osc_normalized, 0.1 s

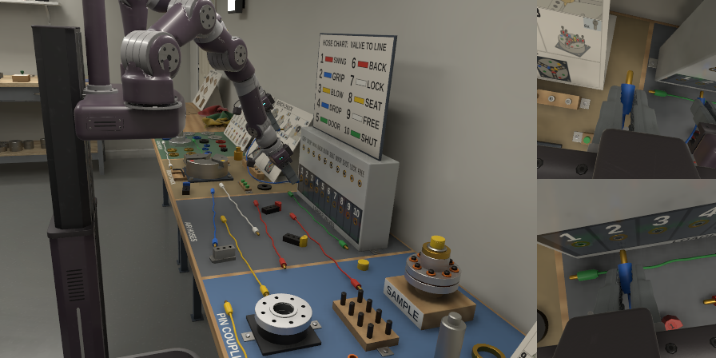R 528 75 90, 57 -1 -82, 1 -100 1, 13. L 512 241 233, 56 0 -83, 1 -100 0, 13. Base. Camera -10 -1231 550, 31 90 -31, 95 -31 4

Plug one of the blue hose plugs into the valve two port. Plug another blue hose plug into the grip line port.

[0.001, -0.002, -0.007, 0.000, 0.000, 0.000, 1.00, 0.000, 0.000, 0.000, 0.000, 0.000, 0.000, 1.00, 0.000, 0.000, 0.000]
